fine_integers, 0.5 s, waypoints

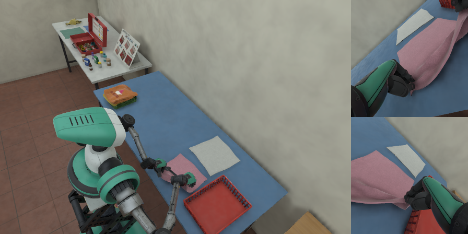R 446 -249 93, 5 0 -100, 98 17 5, 0, tips 15 45 123, 22 50 126, 4 51 126, -13 47 122, -28 49 109. L 385 -54 17, 5 1 -100, -99 -12 -5, 0, tips 15 -35 124, 21 -48 125, 2 -48 124, -13 -47 122, -28 -49 109. Base. Camera -104 -753 1395, 45 56 -70, 82 -57 7
44612,-24930,9334,20056,23728,544,0,1527,4466,12339,2178,4997,12557,386,5070,12559,-1296,4743,12156,-2797,4852,10920,38520,-5426,1722,-23224,20523,-488,0,1451,-3473,12411,2066,-4807,12489,215,-4796,12400,-1255,-4719,12168,-2765,-4926,10949,0,0,0

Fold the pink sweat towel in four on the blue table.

44618,-24938,9303,20008,23891,628,0,2054,8126,10084,1794,2623,11253,506,3774,11878,-1296,4738,12157,-2788,4849,10920,38826,-4893,2724,-22688,21058,-469,0,2049,-7520,10312,1839,-2513,11290,539,-3838,11908,-1256,-4722,12172,-2767,-4920,10949,7,-47,1
